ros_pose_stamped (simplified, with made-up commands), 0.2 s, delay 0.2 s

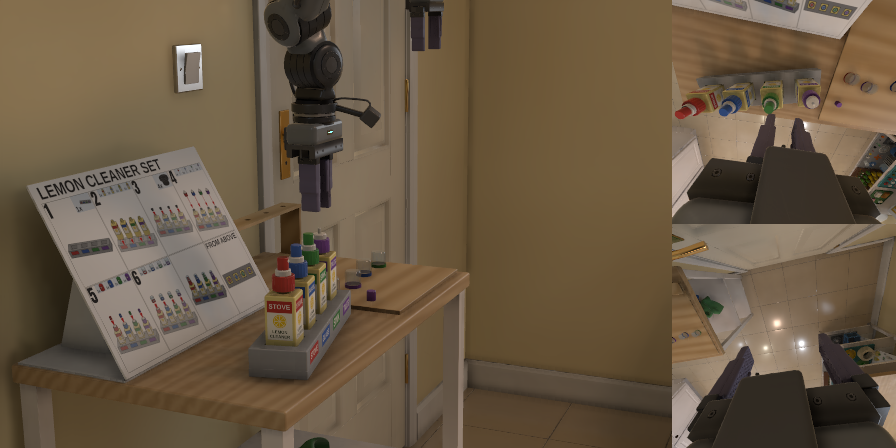R 348 -394 410, 0 0 -100, 0 -100 0, 94. L 217 443 208, 0 -1 -100, -2 -100 1, 26. Base. Camera -477 1834 505, 42 -88 -21, -90 -43 -1
right_pose: {position: {x: 0.3484, y: -0.3939, z: 0.4097}, orientation: {x: -1.000, y: 0.000, z: 0.000, w: 0.000}}
right_gripper: {position: 0.0940}
left_pose: {position: {x: 0.2166, y: 0.4426, z: 0.2084}, orientation: {x: 1.000, y: -0.010, z: 0.000, w: 0.003}}
left_gripper: {position: 0.0256}
base: {forward: 0.0000, left: 0.0000, turn_left: 0.000}

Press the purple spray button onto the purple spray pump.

right_pose: {position: {x: 0.3484, y: -0.3940, z: 0.4098}, orientation: {x: -1.000, y: 0.000, z: 0.000, w: 0.000}}
left_pose: {position: {x: 0.2078, y: 0.3502, z: 0.1857}, orientation: {x: 0.995, y: 0.104, z: 0.001, w: 0.002}}
left_gripper: {position: 0.0286}
base: {forward: -0.0001, left: 0.0002, turn_left: 0.000}
